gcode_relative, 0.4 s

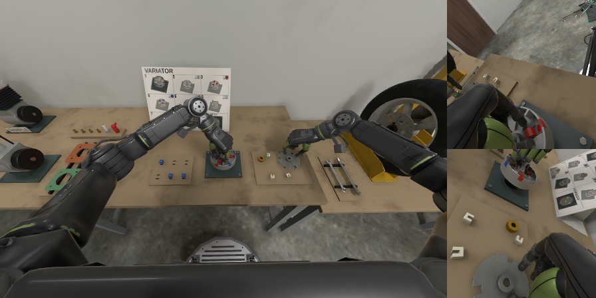R 481 -303 833, 0 1 -100, 32 95 1, 19, tips 15 23 124, 15 71 125, 6 43 74, -10 40 66, -21 39 60. L 443 4 855, -5 2 -100, 50 86 -1, 9, tips 15 -30 124, 16 -63 126, 7 -44 64, -10 -43 57, -21 -41 52. Base. Head -1 51. Camera 99 -3 1352, 62 -1 -78, -2 -100 0

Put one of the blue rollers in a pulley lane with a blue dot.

T1 G91 G1 X0.0 Y0.0 Z0.0 A0.0 B0.0 C0.0 S19.2
T2 G91 G1 X0.0 Y0.1 Z6.0 A0.0 B0.0 C0.0 S10.9
T2 M100 (middle) 0.0 0.0 4.2
T2 M100 (ring) 0.1 3.7 6.0
T2 M100 (little) -0.5 1.9 5.0
